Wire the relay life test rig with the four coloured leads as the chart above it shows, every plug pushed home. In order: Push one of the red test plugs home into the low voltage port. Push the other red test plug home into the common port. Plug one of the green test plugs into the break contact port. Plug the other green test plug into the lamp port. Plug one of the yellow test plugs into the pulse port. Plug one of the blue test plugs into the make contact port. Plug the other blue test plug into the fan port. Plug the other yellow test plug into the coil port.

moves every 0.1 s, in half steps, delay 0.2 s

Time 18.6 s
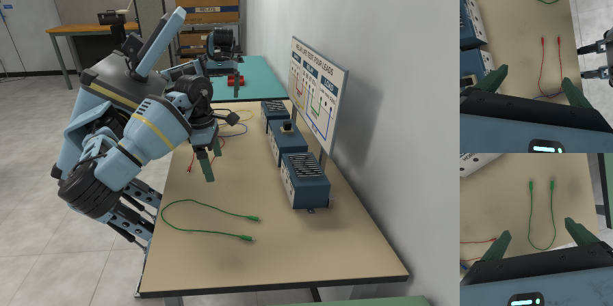C532 R480606404517599498488500401110e418589362 L481594499494592462407508535110e466581586

L481530439512486503500e507504436
L480528443512486501500
L482530450510488501500
L481524454510488501500
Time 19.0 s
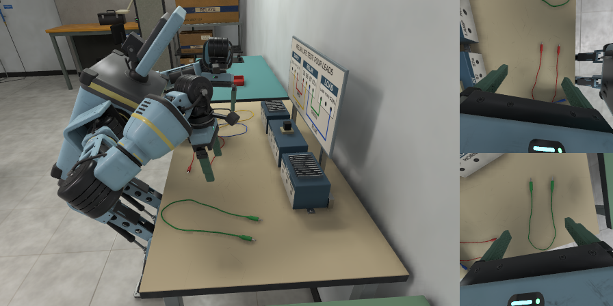C532 R480606404517599498488500401110e418589362 L477600485494595470403501524110e468581571

L480522460508490501500e499506454
L480520462508490499500
L482520466506490499500
L483518470506492499500
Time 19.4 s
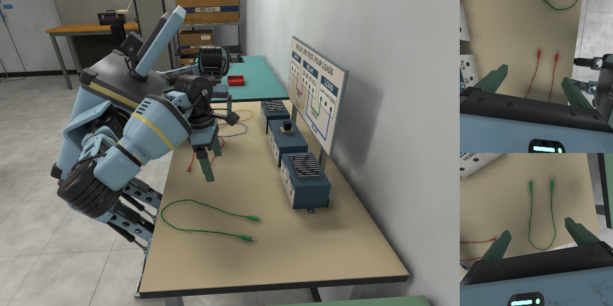C532 R480606404517599498488500401110e418589362 L472606475496597477401499516110e468582560

L487514476504494498500
L488512481504496498500
L492510485502496500500
L493508489502496500500
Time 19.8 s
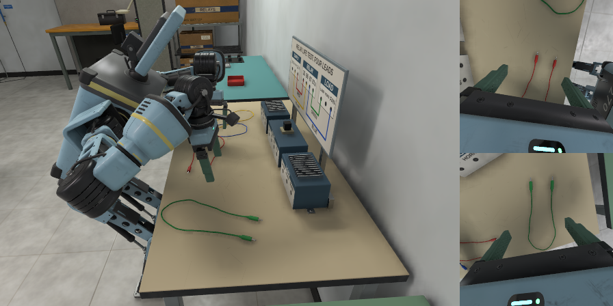C532 R480606404517599498488500401110e418589362 L469609469498598481401500510110e467581553

L495506491
L496502496
hold
hold
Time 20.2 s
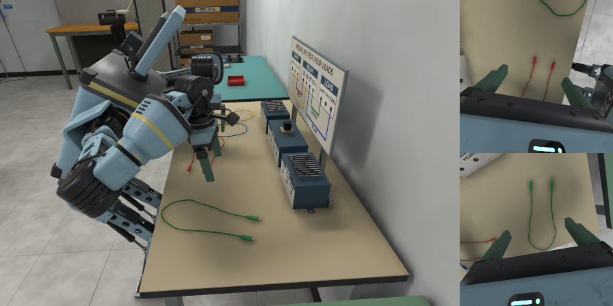C532 R480606404517599498488500401110e418589362 L468611467498598482400500508110e467581550

L500502500500500500460
L500512502500500500460
L500526504498500500460
L502548502494498501460
L502568496488498501460
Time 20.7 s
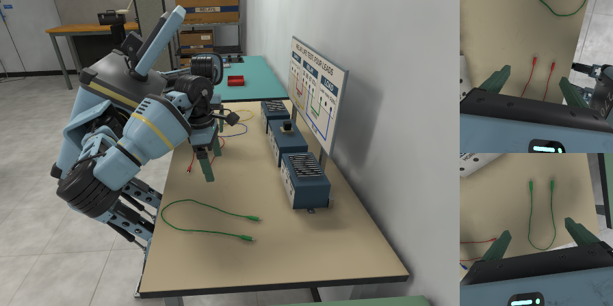C532 R480606404517599498488500401110e418589362 L467612467498598483400500508093e467582550

L501584490482500500464
L501586488480500502500
L501576494484500500500
L500562500490500501500
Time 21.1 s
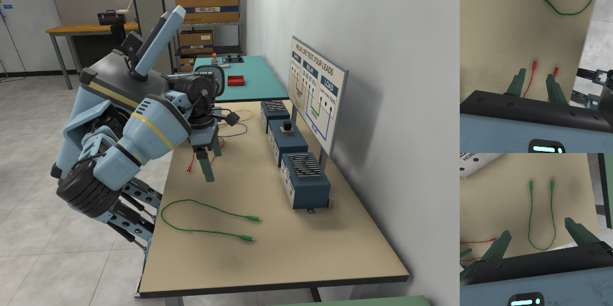C532 R480606404517599498488500401110e418589362 L468626466498597474400500508035e469593555

L500544502
L500528500
L500514500
hold
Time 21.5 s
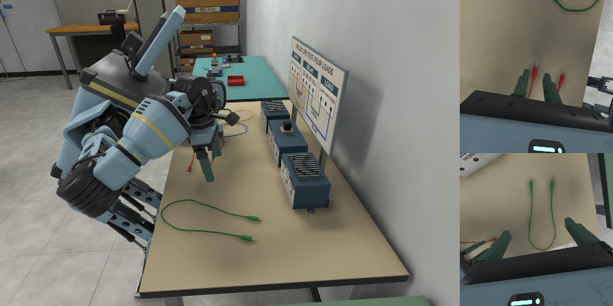C532 R480606404517599498488500401110e418589362 L468640465497594466400500508028e470605560

hold
hold
hold
L500510502
L500522502
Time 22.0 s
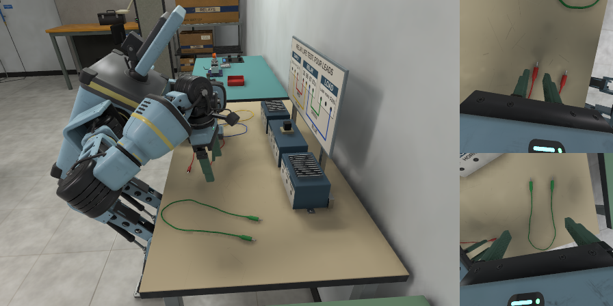C532 R480606404517599498488500401110e418589362 L468641465497594466400500508028e470605560

L500534502500502500500
L500540502
L500536502
L500528502
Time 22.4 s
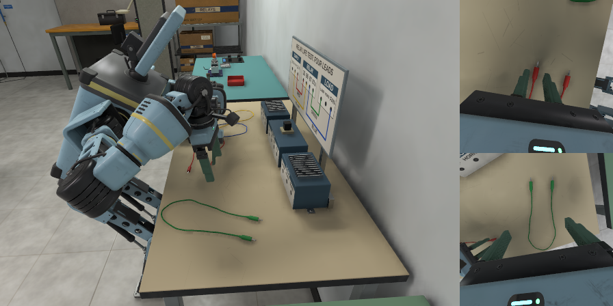C532 R480606404517599498488500401110e418589362 L467647466497594466400500509028e470608561

L500518500500500498500
L500512500
hold
hold
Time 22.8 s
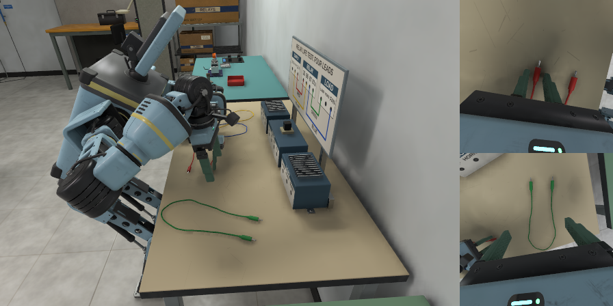C532 R480606404517599498488500401110e418589362 L467652466498594466400501509028e469612561

hold
L500502500
L500504500
hold
hold
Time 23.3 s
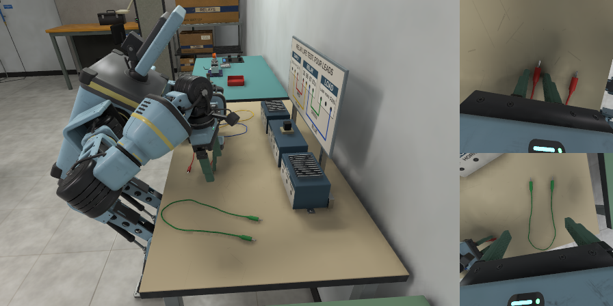C532 R480606404517599498488500401110e418589362 L467653466498594466400500509028e469612561

hold
L500504500
L500506500
hold
hold
L500504500
L500502500500500500472
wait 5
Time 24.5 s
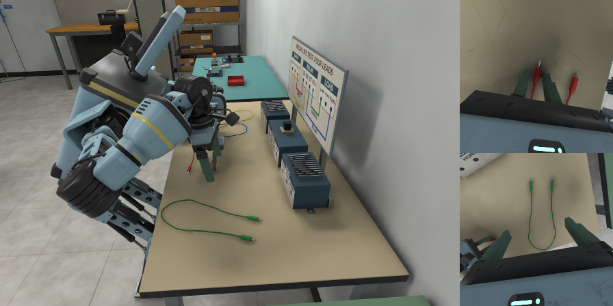C532 R480606404517599498488500401110e418589362 L467653466497594466400500509020e469612562

hold
hold
L500488500
L502472500
L503454506500498500500e506470503
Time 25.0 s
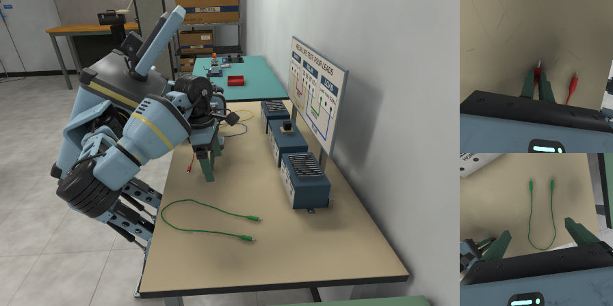C532 R480606404517599498488500401110e418589362 L467653466497594466400500509011e469612562

L508446517500492500500e507464513
L520446533500482500500
L533454550500472500500
L546466570500456502500
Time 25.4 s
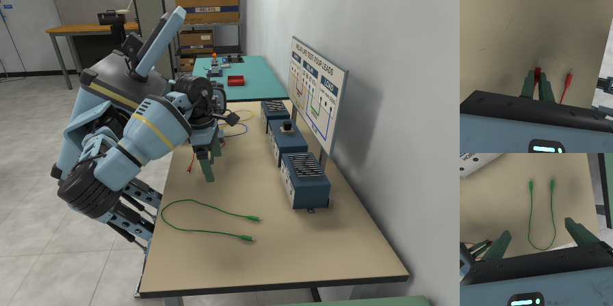C532 R480606404517599498488500401110e418589362 L468645468499594466400501506011e470607563

L561476585500440502500
L568484596500430500500
L567492602500424500500e487484579
L564498610502422500500
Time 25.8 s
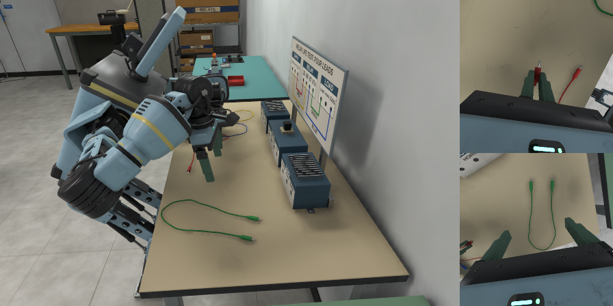C532 R480606404517599498488500401110e418589362 L478637482509594467404500473011e470603576

L562500614502422500500
L555502615500422500500
L549502618500424500500
L546506622500426500500e472496565
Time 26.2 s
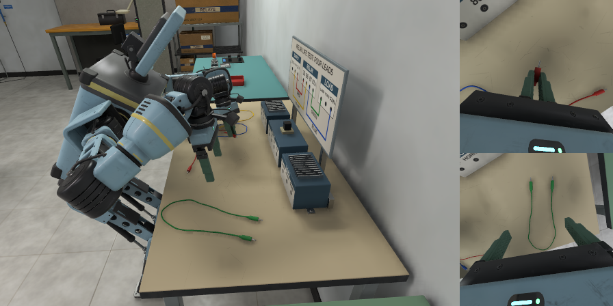C532 R480606404517599498488500401110e418589362 L493636506526594477434500425011e466601593

L545508622502432500500e471496561
L546512608502446500500e474502547
L546518590500460500500e478506538
L545526564500474500500
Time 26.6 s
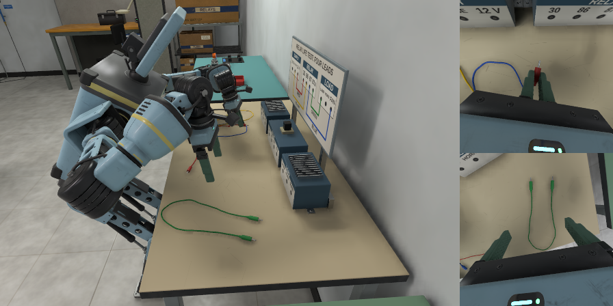C532 R480606404517599498488500401110e418589362 L503637532534594494484500401011e460601607

L544528541500488500500
L536524520502496500500
L523516507
L510508499500500498500
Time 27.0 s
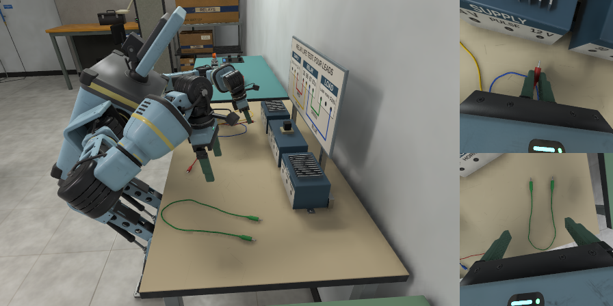C532 R480606404517599498488500401110e418589362 L514642547534594502505500400011e457603612

hold
L500500500
hold
hold
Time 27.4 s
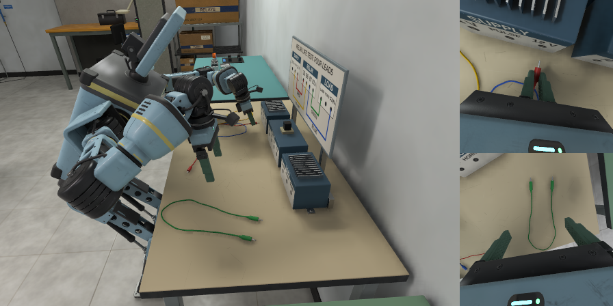C532 R480606404517599498488500401110e418589362 L517644547535594502505500400011e457604612

L500500500
L502500500
L510502503500500498500
L518504504500502498500
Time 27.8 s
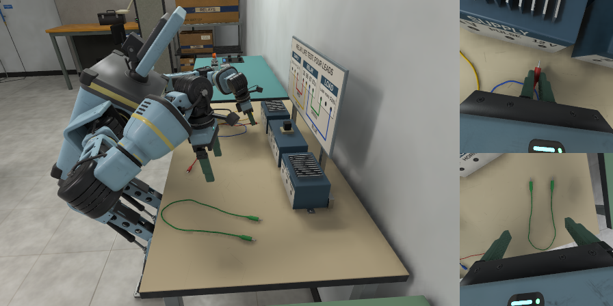C532 R480606404517599498488500401110e418589362 L517644547535594502505500400011e457604612

L522504502500502498500
L522502501
L518500500
L512500501
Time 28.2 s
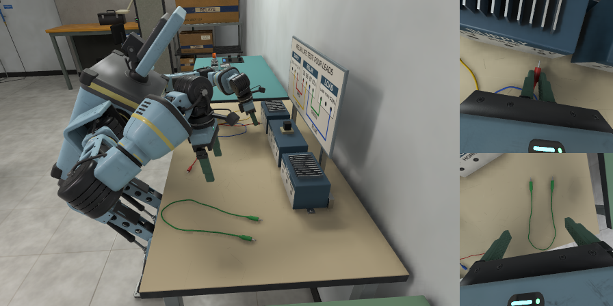C532 R480606404517599498488500401110e418589362 L520645548536593502504500400011e458604611

L512498501
L512498499
L516500500
L520500500
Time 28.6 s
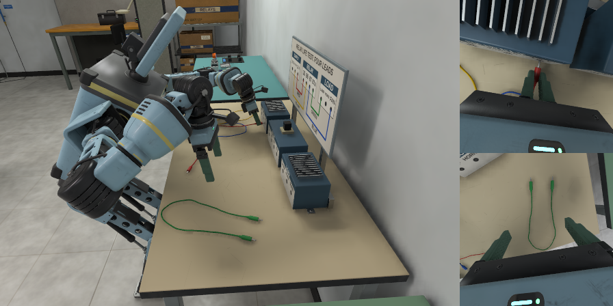C532 R480606404517599498488500401110e418589362 L524644548536593502504500400011e459604610

L524500501
L526500501
L526500501
hold
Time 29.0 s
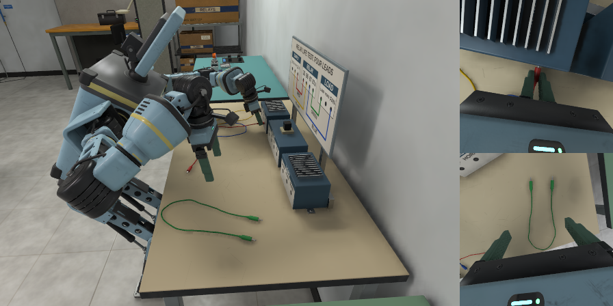C532 R480606404517598498488500401110e418589362 L526644548535594502504501400011e460604608

L510500501498500496500
L502500500498500498500
L498500500498500500500
L496500500
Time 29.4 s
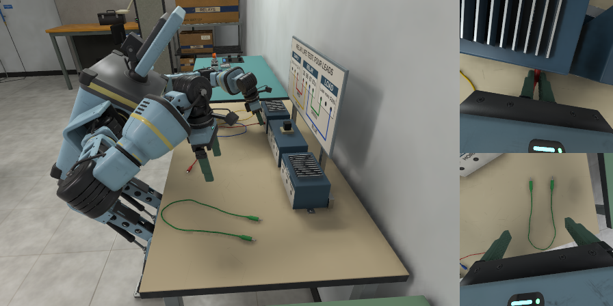C532 R480606404517599498488500401110e418589362 L527644548534594502504500400011e460604607

hold
L496500498
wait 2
L496500500500500500517
hold
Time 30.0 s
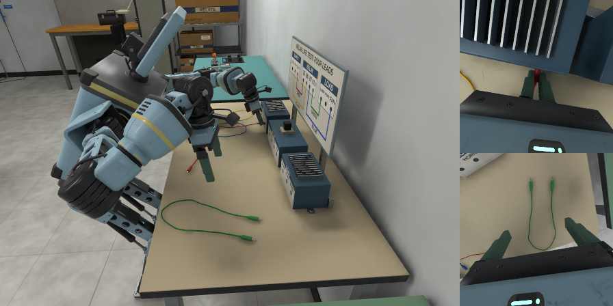C532 R480606404517599498488500401110e418589362 L527644548534594501505500400011e460604608

hold
hold
L496494500
L490482499e500482504
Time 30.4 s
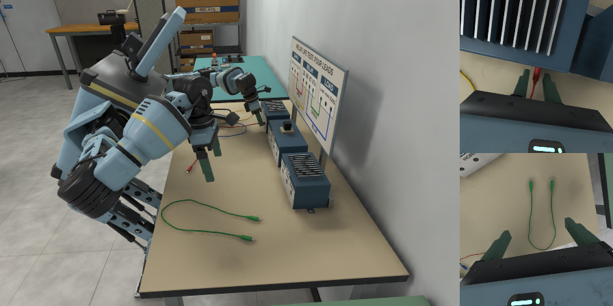C532 R480606404517599498488500401110e418589362 L526644548535594501505500400028e460604608

L479468492500502500500
L466460478500506500500
L453464454500516502500
L442472427500530500500
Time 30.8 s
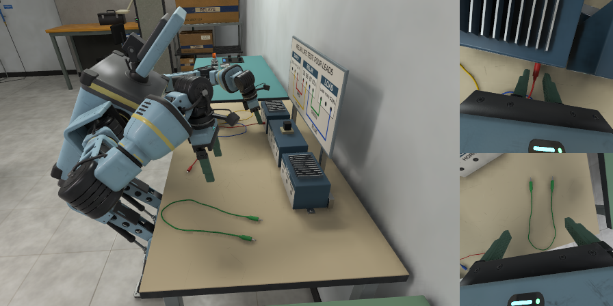C532 R480606404517599498488500401110e418589362 L524641547535594501504500400028e460602609

L436482406500546500500
L434490394500560500500
L432498390500570500500e519498460
L428502391500574500500
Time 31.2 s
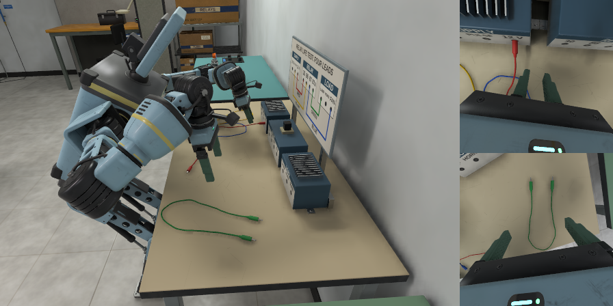C532 R480606404517599498488500401110e418589362 L511634533534594494482500402028e461600605

L423500395500576502500
L419502400500576502500
L414502406500578500500
L407502411498578500500
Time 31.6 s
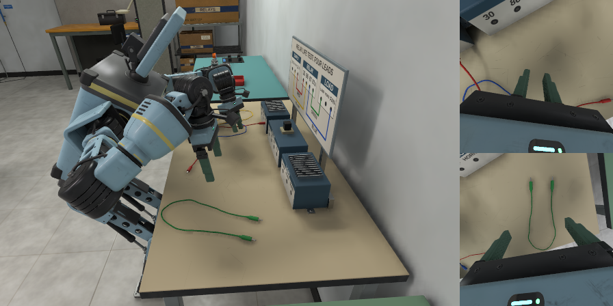C532 R480606404517599498488500401110e418589362 L495634509525594477433500426028e466600596

L403504416498576500500e513504441
L399504418500576500500
L400506422500570500500
L404510425500560502500
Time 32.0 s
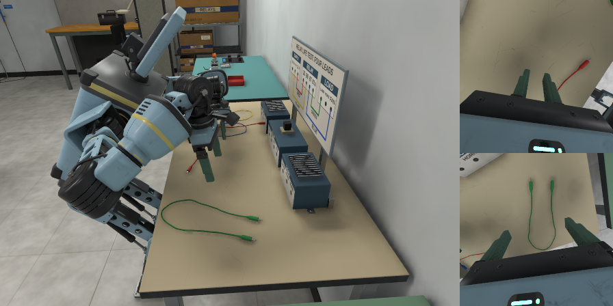C532 R480606404517599498488500401110e418589362 L475635490508594467403500476028e469602583

L415514432500546502500
L438520443500528500500
L460526459500514500500
L482524480
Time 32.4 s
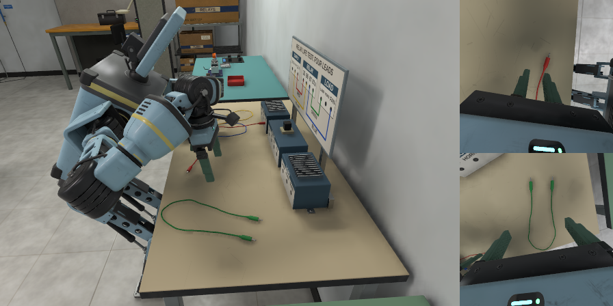C532 R480606404517599498488500401110e418589362 L454637474493594467402500521028e470604566

L494518495
hold
hold
hold
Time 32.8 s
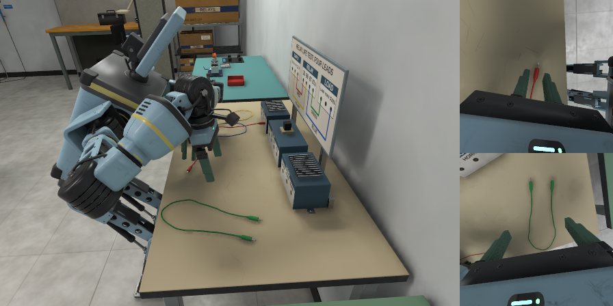C532 R480606404517599498488500401110e418589362 L449642468491594468404500527028e470607560

L500500500
L500502500
L498512500
L496524502
L496534502498500500500
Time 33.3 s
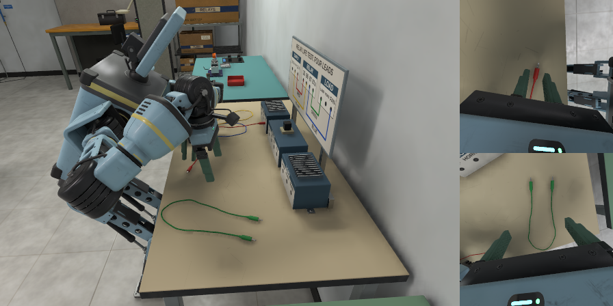C532 R480606404517599498488500401110e418589362 L449642468491594467404500527028e470607560

L498540500
L500536500e499514508
L500530500
L500520500
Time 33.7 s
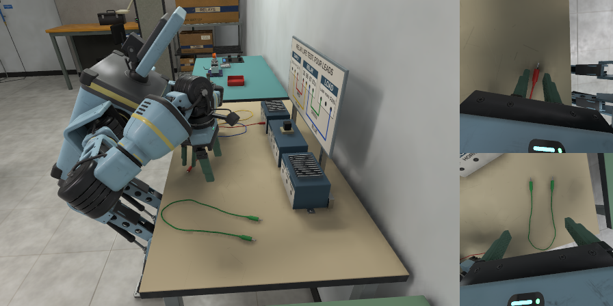C532 R480606404517599498488500401110e418589362 L448650468491594466404500527028e469611561

L500512500
hold
L500504500
L500504500500500500472
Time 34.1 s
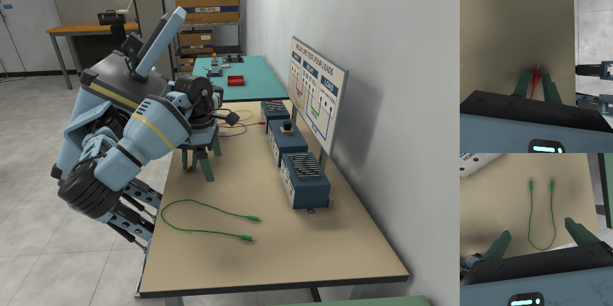C532 R480606404517599498488500401110e418589362 L448653468491594466404500527028e469613562

hold
L502504500
hold
hold
hold
